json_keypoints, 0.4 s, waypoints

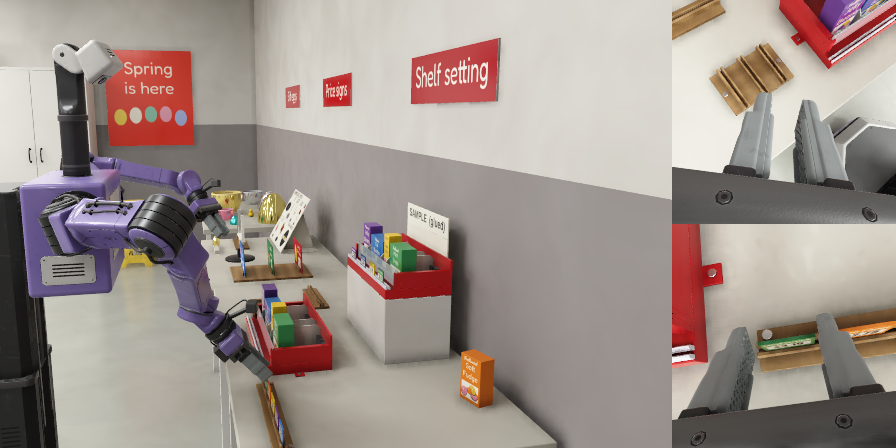R 448 -226 54, 66 -1 -75, 0 -100 0, 50. L 401 432 249, 49 -50 -71, -71 -70 0, 20. Base. Camera 293 -1560 628, 23 96 -18, 97 -24 0
{"right": {"points": [368.5, -225.8, 144.6, 447.8, -191.6, 54.3, 447.6, -261.2, 54.6]}, "left": {"points": [342.0, 491.6, 334.6, 386.8, 417.4, 249.1, 415.5, 445.8, 249.0]}, "base": [0.0, 0.0, 0.000]}

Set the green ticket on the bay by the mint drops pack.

{"right": {"points": [370.7, -226.9, 131.8, 449.9, -192.6, 41.4, 449.7, -262.2, 41.6]}, "left": {"points": [342.4, 491.9, 334.3, 387.1, 417.6, 248.8, 415.8, 446.1, 248.8]}, "base": [0.1, 0.0, 0.000]}
